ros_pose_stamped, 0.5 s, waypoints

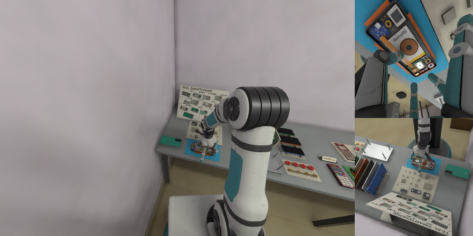R 478 -50 40, -4 -17 -99, -27 -95 17, 75, tips 0 -48 148, 113 -37 129, 26 36 146, -26 36 146, -111 -36 131. Base. Camera 24 184 779, 73 -2 -69, -3 -100 0
pose: {position: {x: 0.4780, y: -0.0505, z: 0.0398}, orientation: {x: 0.987, y: -0.139, z: -0.009, w: 0.085}}
gripper: {position: 0.0751}
thumb: {thumb_x: 0.0000, thumb_y: -0.0483, thumb_z: 0.1484}
index: {index_x: 0.1127, index_y: -0.0365, index_z: 0.1293}
middle: {middle_x: 0.0257, middle_y: 0.0358, middle_z: 0.1462}
ring: {ring_x: -0.0256, ring_y: 0.0361, ring_z: 0.1462}
little: {little_x: -0.1114, little_y: -0.0360, little_z: 0.1306}
base: {forward: 0.0000, left: 0.0000, turn_left: 0.000}

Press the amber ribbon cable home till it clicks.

pose: {position: {x: 0.4722, y: -0.0493, z: 0.0207}, orientation: {x: 0.986, y: -0.140, z: -0.010, w: 0.086}}
gripper: {position: 0.0725}
thumb: {thumb_x: 0.0000, thumb_y: -0.0441, thumb_z: 0.1466}
index: {index_x: 0.1123, index_y: -0.0362, index_z: 0.1297}
middle: {middle_x: 0.0255, middle_y: 0.0358, middle_z: 0.1463}
ring: {ring_x: -0.0255, ring_y: 0.0360, ring_z: 0.1462}
little: {little_x: -0.1134, little_y: -0.0368, little_z: 0.1285}
base: {forward: -0.0001, left: 0.0002, turn_left: 0.000}
